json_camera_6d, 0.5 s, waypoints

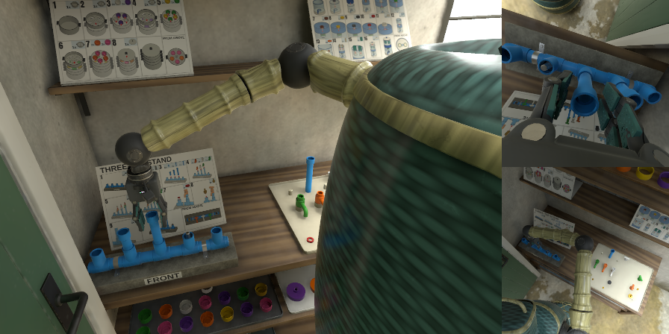R -290 155 822, 3 87 49, -97 14 -18, 52. Base. Camera 722, -4 -87 -48
{"arm": {"position": [-0.290, 0.155, 0.822], "rotation": [0.229, 0.473, -0.851, -0.973, 0.142, -0.183], "gripper": 0.052}, "base": [0.000, 0.000, 0.000]}

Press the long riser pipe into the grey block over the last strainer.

{"arm": {"position": [-0.291, 0.137, 0.813], "rotation": [0.230, 0.472, -0.851, -0.973, 0.142, -0.184], "gripper": 0.052}, "base": [0.000, 0.000, -0.001]}
